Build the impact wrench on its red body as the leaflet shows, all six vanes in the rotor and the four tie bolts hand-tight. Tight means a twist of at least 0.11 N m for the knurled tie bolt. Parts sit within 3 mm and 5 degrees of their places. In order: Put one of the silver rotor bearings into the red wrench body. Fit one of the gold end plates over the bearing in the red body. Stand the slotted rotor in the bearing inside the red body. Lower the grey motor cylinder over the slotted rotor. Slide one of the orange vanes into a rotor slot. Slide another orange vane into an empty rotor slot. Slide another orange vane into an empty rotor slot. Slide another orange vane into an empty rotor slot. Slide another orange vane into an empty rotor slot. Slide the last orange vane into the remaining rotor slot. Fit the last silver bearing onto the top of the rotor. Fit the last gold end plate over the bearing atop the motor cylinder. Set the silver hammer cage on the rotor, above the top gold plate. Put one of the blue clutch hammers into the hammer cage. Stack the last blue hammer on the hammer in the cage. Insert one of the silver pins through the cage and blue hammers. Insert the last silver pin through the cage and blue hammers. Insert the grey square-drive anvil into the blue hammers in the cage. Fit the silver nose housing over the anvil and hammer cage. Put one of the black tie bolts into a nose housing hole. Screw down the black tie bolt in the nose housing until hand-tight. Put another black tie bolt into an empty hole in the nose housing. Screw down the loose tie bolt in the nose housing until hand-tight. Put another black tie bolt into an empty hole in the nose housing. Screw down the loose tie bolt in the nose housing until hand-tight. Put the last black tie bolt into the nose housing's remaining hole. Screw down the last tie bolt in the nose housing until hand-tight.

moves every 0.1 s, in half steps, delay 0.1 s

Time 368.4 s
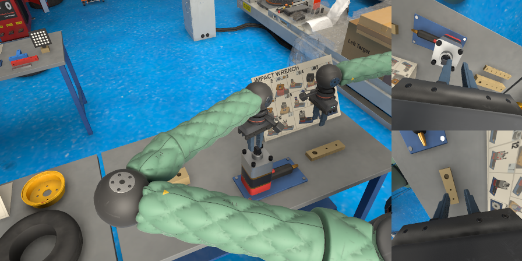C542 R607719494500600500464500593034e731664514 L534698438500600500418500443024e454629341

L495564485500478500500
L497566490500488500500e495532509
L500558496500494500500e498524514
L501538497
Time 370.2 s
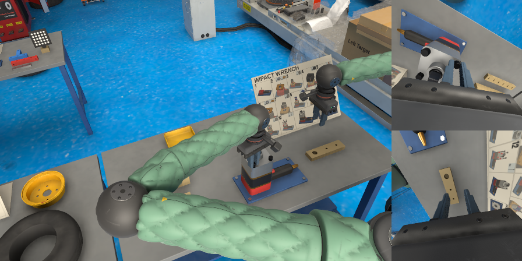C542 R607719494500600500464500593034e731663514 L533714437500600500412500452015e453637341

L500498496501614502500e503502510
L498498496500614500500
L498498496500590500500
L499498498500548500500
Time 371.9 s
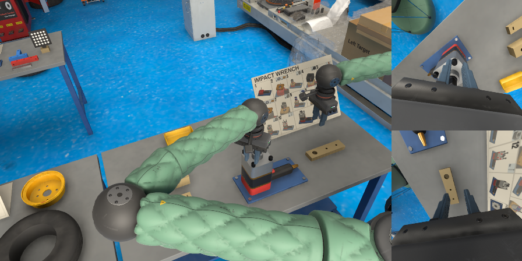C542 R607719494500600500464500593034e731663514 L530706435500600500411500546026e453634337

L438452459500464500508e497498426
L435454458500464500500e500500427
L435456458498464501508e500502427
L438460459498464501500e501508433
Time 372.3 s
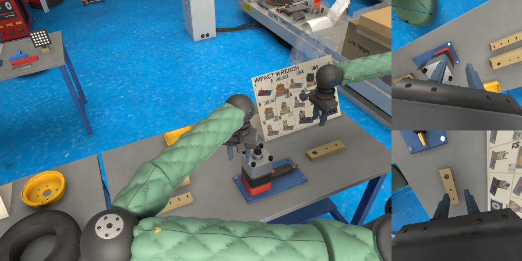C542 R607719494500600500464500593034e731664514 L518696427501600500403500523044e452633319

L444470463500466500506e503512441
L446476466501468502500e503510447
L457492472499474503500e502510463
L473508480498482501500
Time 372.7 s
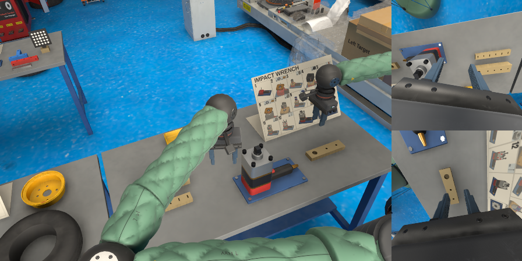C542 R607719494500600500464500593034e731663514 L505690419500600501400500498058e453634304

L487514491
L496506497500498500500
hold
hold
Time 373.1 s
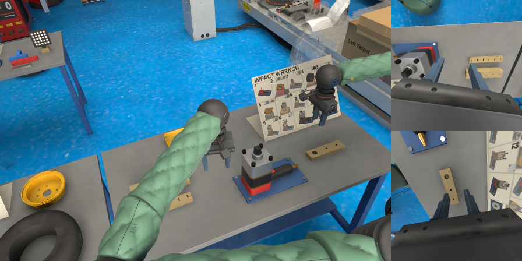C542 R606719494500600500464500593034e731664514 L501692416500600500401500490058e453637299

hold
hold
L504498500
L506500499
hold
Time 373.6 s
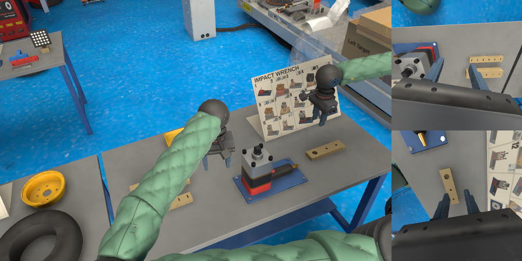C542 R606719494500600500464500593034e731664514 L501692416500600500401500490058e453636299

hold
hold
hold
hold
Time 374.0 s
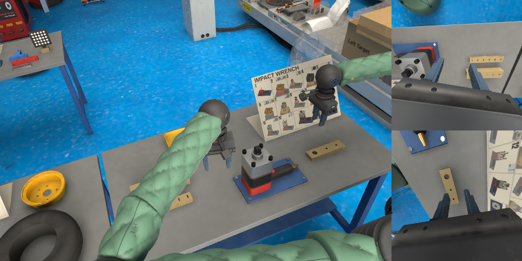C542 R606719494500600500464500593034e731664514 L501692416500600500401500490058e453637299

hold
hold
hold
hold
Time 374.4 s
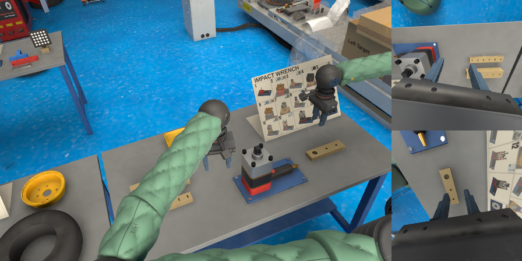C542 R606719494500600500464500593034e731664514 L501692416500600500401500490058e453637299

done
